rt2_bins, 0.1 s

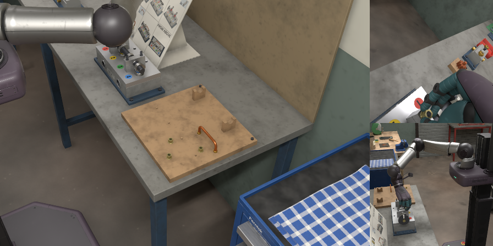R 503 179 117, 0 -2 -100, -36 93 -2, 6, tips 15 34 124, 24 54 125, 6 55 125, -10 40 57, -21 41 52. Base. Camera -13 -1066 971, 41 60 -69, 84 -53 3

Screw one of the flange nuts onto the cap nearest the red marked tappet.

0 128 128 129 128 128 101 255 128 128 128 128 128 128 128 128 128 128 128 128 128 128 128 128 128 128
